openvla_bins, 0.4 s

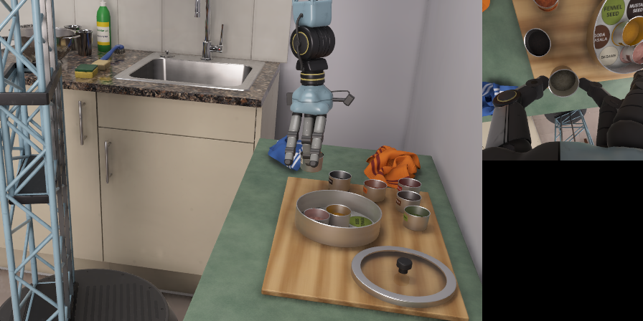R 182 -22 1478, 4 96 29, -33 29 -90, 54, tips 0 -37 175, 30 124 157, 0 40 179, -30 124 157. Camera 642, 5 -93 -37

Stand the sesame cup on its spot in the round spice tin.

128 153 59 126 172 147 65 128 128 128 128 128 128 128 128 128 128 128 128
